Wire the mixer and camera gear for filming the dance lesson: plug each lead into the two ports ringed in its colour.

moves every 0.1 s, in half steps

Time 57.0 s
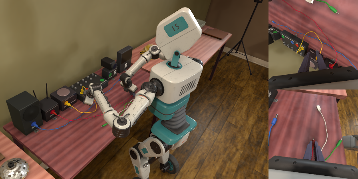C538 R531793607531586539578500438010e561702625 L447757539468579552485550415026e508707439

hold
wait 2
R499484498498500501500
R494468500497500505500
R480454499493502514500
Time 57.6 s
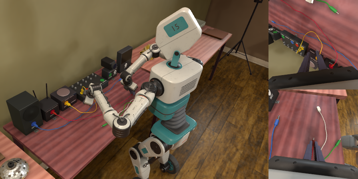C538 R530788607528588538578502438010e561699626 L447757539468579553485550415026e508707439

R465446496489506520500
R448452495484508527500
R439462494484506530500
R434468494482506531500
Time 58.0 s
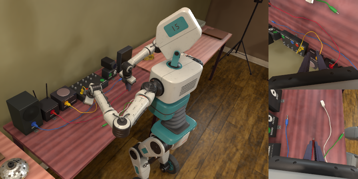C538 R518778605511596526574510434010e566692633 L447757539468579553485550415026e508707439

R430472492482508531500
R430476492481508530500
R430478492481508530500
R430478492479506531500
